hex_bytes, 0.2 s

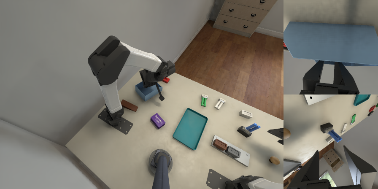R 556 515 145, -7 65 76, -77 -52 37, 75. L 29 592 488, -35 73 58, -88 -6 -46, 29. Camera 635, 0 82 57, 100 0 0

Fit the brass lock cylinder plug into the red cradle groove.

8008008008008008000007D573978690C85D967A25
